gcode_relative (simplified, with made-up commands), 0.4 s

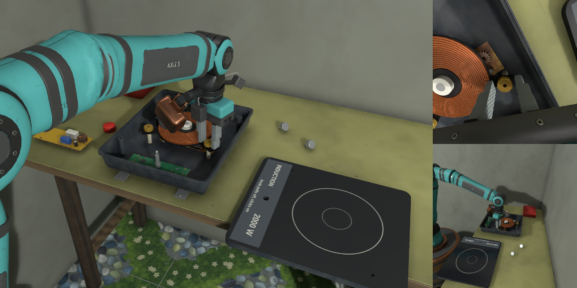R 736 213 55, 0 0 -100, 9 -100 0, 32. Base. Camera 175 -365 639, 57 56 -59, 71 -70 1

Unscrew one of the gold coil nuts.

G91 G1 X0.0 Y0.3 Z0.5 A0.0 B0.1 C-6.4 S37.7
